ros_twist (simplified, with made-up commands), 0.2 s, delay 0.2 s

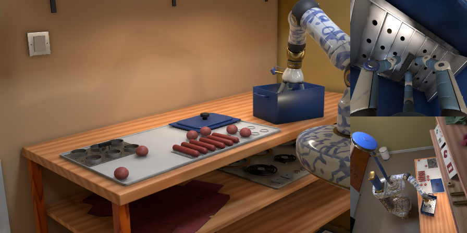R 548 -354 69, 13 -4 -99, -34 -94 -1, 36, tips 0 -28 146, 22 12 146, -22 12 145. Base. Camera -551 1283 505, 72 -64 -25, -67 -74 -4

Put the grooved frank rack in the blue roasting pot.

twist: {linear: {x: -0.001, y: -0.002, z: 0.003}, angular: {x: 0.00, y: 0.00, z: 0.00}}
gripper: {position: 0.038}
thumb: {thumb_x: 0.000, thumb_y: 0.000, thumb_z: 0.000}
index: {index_x: 0.000, index_y: 0.000, index_z: 0.000}
middle: {middle_x: 0.020, middle_y: -0.010, middle_z: -0.003}
cmd_vel: {linear: {x: 0.000, y: 0.000}, angular: {z: 0.00}}
